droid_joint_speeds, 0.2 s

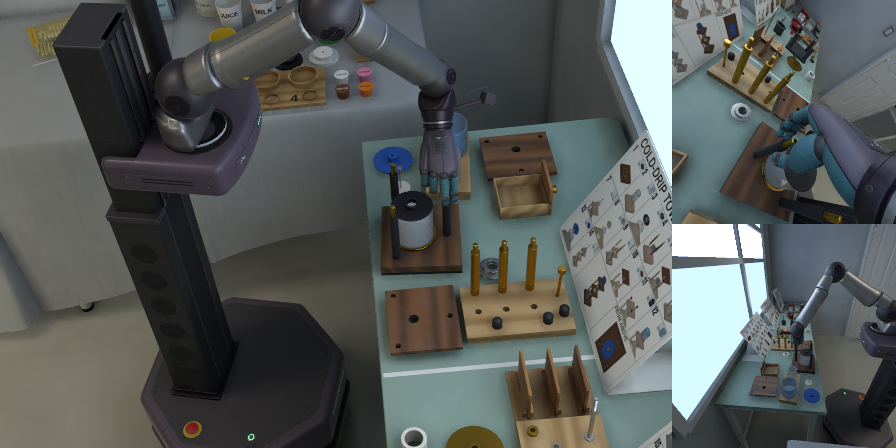R joints 0 58 30 92 110 -69 -33, 545 63 150, 0 0 -100, 18 -98 0, 24, tips 15 27 125, 24 66 126, 7 67 125, -10 40 66, -21 39 59. Torso joints 784. Base. Camera 726 -1293 1490, -21 66 -72, 97 20 -10

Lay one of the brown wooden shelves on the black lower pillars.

[0.13, -0.34, 0.12, 0.12, 0.15, -0.12, -0.21, 0.50, 0.000, -0.076, 0.000, 0.000, 0.077, 0.000, 0.000, 0.081, 0.000, 0.000, 0.000, 0.000, 0.000, 0.000, 0.000, 0.000, 0.000, 0.000, 0.00]
